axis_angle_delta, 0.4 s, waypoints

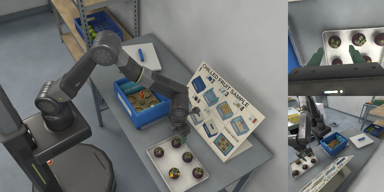R 461 -461 109, 8 -1 -100, -12 -99 0, 70. Base. Camera -70 -905 1130, 40 54 -74, 80 -60 0

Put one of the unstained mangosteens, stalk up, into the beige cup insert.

position: 0.5 0.4 -7.2; rotation: -0.36 -0.21 -0.91 0.5
base: 0.0 0.0 0.0
